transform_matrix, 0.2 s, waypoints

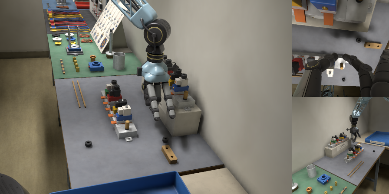R 635 -506 126, -1 -3 -100, -34 -94 3, 12, tips 0 -19 176, 30 124 158, 0 17 178, -30 125 157. Camera -73 -1199 681, 62 63 -47, 74 -66 9
matrix: 0.941 -0.339 -0.011 0.635 -0.339 -0.940 -0.025 -0.506 -0.002 0.027 -1.000 0.126; gripper: 0.012; thumb: 0.000 -0.019 0.176; index: 0.030 0.124 0.158; middle: 0.000 0.017 0.178; ring: -0.030 0.125 0.157

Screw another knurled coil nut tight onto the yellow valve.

matrix: 0.999 0.046 0.007 0.635 0.046 -0.998 -0.031 -0.552 0.006 0.031 -1.000 0.112; thumb: 0.000 -0.018 0.176; index: 0.030 0.126 0.156
